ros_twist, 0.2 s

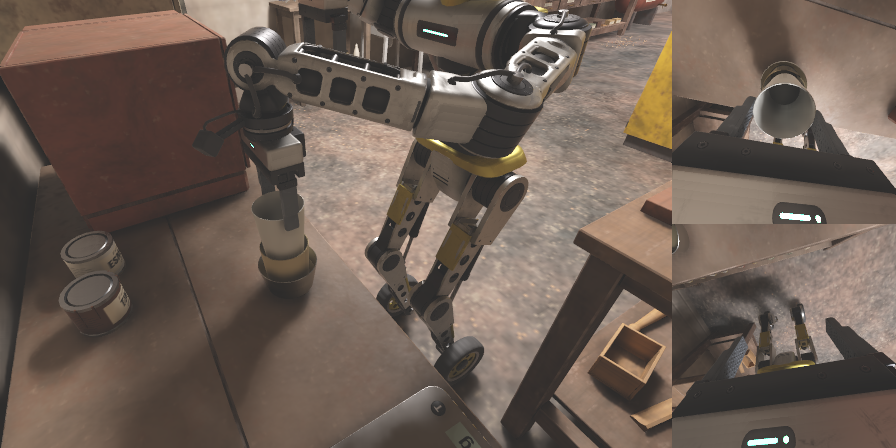R 334 -72 286, 0 0 -100, 0 -100 0, 110. L 557 187 163, 1 0 -100, 0 -100 0, 76. Camera 698 629 484, -37 -69 -62, -87 49 -3

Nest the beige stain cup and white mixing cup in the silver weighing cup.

right_twist: {linear: {x: 0.000, y: 0.000, z: 0.000}, angular: {x: 0.00, y: 0.00, z: 0.00}}
right_gripper: {position: 0.110}
left_twist: {linear: {x: 0.001, y: -0.003, z: -0.107}, angular: {x: 0.00, y: 0.00, z: 0.00}}
left_gripper: {position: 0.073}
